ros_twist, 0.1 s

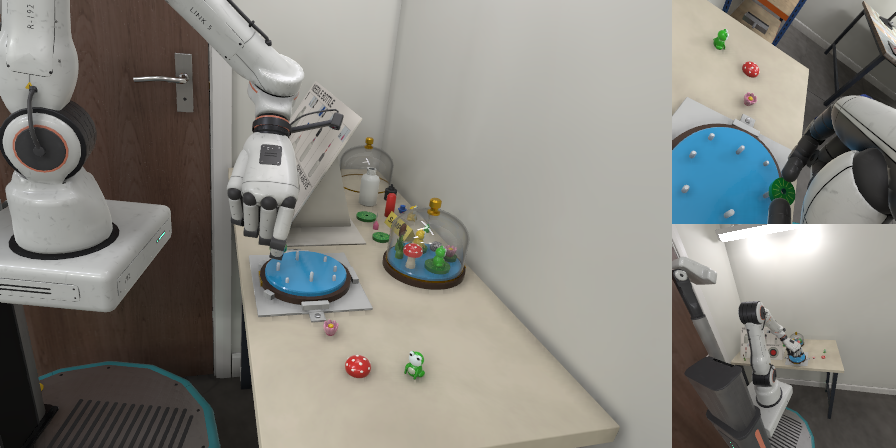R 435 -25 840, -1 2 -100, 9 -100 -2, 11, tips 24 43 155, 25 87 156, 9 64 89, -14 60 80, -31 60 72. Base. Camera 520 -749 1233, 2 91 -42, 100 3 9

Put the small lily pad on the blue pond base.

twist: {linear: {x: 0.003, y: -0.006, z: -0.011}, angular: {x: 0.00, y: 0.00, z: 0.00}}
gripper: {position: 0.000}
thumb: {thumb_x: 0.000, thumb_y: 0.000, thumb_z: 0.000}
index: {index_x: 0.000, index_y: 0.000, index_z: 0.000}
middle: {middle_x: 0.000, middle_y: 0.000, middle_z: 0.000}
ring: {ring_x: 0.000, ring_y: 0.000, ring_z: 0.000}
little: {little_x: 0.000, little_y: 0.000, little_z: 0.000}
cmd_vel: {linear: {x: 0.000, y: 0.000}, angular: {z: 0.00}}
